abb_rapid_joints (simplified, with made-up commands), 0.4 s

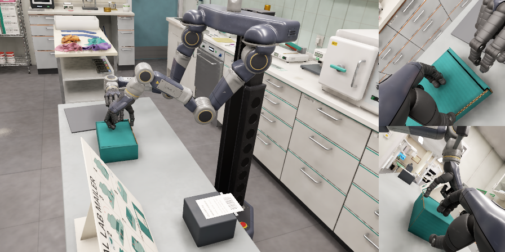R joints 40 24 -26 73 93 -88 -85, 501 -138 931, 22 68 -69, 21 66 72, 44, tips 15 17 125, 24 76 126, 6 76 125, -10 40 66, -21 39 59. L joints -35 41 14 80 -8 -91 -4, 537 -26 942, -11 5 -99, -91 41 13, 56, tips 15 -10 124, 23 -80 125, 6 -82 124, -10 -40 65, -21 -40 58. Torso joints 610. Base. Camera 982 1011 1519, -54 -71 -46, -82 57 7
T_ROB_R: MoveAbsJ [39.9,24.4,-26.1,72.6,93.2,-87.7,-85.3], v10, fine, tool0;
T_ROB_R: g_MoveTo 43.7;
T_ROB_R: Set_thumb [15.4,17.4,124.9];
T_ROB_R: Set_index [23.8,76.0,125.6];
T_ROB_R: Set_middle [6.3,76.1,125.2];
T_ROB_R: Set_ring [-9.8,40.0,65.8];
T_ROB_R: Set_little [-21.5,39.1,59.3];
T_ROB_L: MoveAbsJ [-34.8,41.3,13.6,80.5,-8.0,-90.9,-4.3], v10, fine, tool0;
T_ROB_L: g_MoveTo 56.0;
T_ROB_L: Set_thumb [14.7,-10.4,124.3];
T_ROB_L: Set_index [23.5,-80.3,124.9];
T_ROB_L: Set_middle [6.3,-82.4,124.5];
T_ROB_L: Set_ring [-9.8,-39.9,65.4];
T_ROB_L: Set_little [-21.3,-39.7,58.4];
Set_torso [609.8];
Set_base [0.0,0.0,0.0];

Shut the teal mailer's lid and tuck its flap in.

T_ROB_R: MoveAbsJ [39.7,24.6,-26.1,72.3,93.3,-87.6,-85.4], v10, fine, tool0;
T_ROB_R: g_MoveTo 43.9;
T_ROB_R: Set_thumb [15.4,17.2,124.9];
T_ROB_R: Set_index [23.6,75.8,125.5];
T_ROB_R: Set_middle [6.5,75.9,125.3];
T_ROB_R: Set_ring [-9.9,39.9,66.5];
T_ROB_R: Set_little [-21.3,39.1,59.1];
T_ROB_L: MoveAbsJ [-34.9,40.7,13.6,81.5,-7.9,-90.3,-4.3], v10, fine, tool0;
T_ROB_L: g_MoveTo 63.5;
T_ROB_L: Set_thumb [14.6,-9.6,124.3];
T_ROB_L: Set_index [23.9,-90.1,124.8];
T_ROB_L: Set_middle [6.2,-86.6,125.6];
T_ROB_L: Set_ring [-9.9,-40.5,66.2];
T_ROB_L: Set_little [-21.5,-38.6,60.0];
Set_base [0.1,0.0,0.0];
